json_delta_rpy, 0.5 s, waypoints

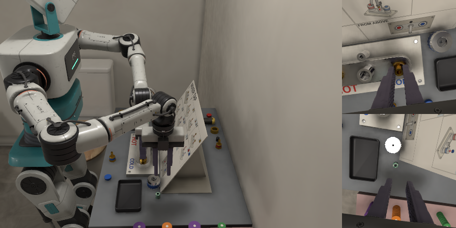R 471 -320 149, 0 0 -100, 100 -1 0, 30. L 400 -136 70, -1 0 -100, -1 -100 0, 17. Base. Camera 443 -1059 840, 6 84 -53, 100 -5 3

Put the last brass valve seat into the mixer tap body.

{"right": {"position": {"x": 0.1, "y": 0.0, "z": -0.1}}, "left": {"position": {"x": 0.1, "y": -0.1, "z": -4.3}, "rotation": {"roll": 0.0, "pitch": -0.1, "yaw": 0.0}, "grip": 0.23}}
